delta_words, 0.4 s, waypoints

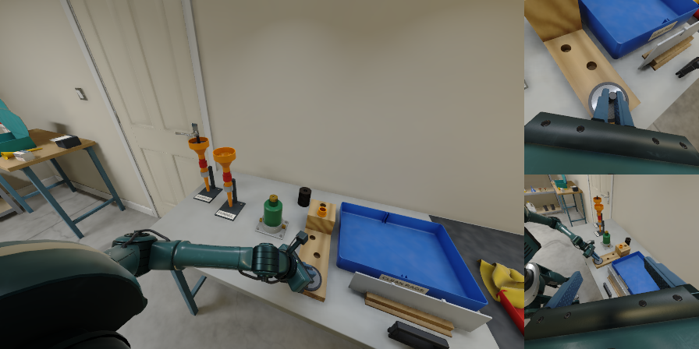R 462 81 49, -53 48 70, 68 -26 68, 110. L 143 535 304, 65 71 28, 38 1 -92, 11. Base. Head 26 32. Camera 598, 0 53 85, 100 0 0

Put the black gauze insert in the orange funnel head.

L left 49 up 118 away 56 ccw 11 close 11
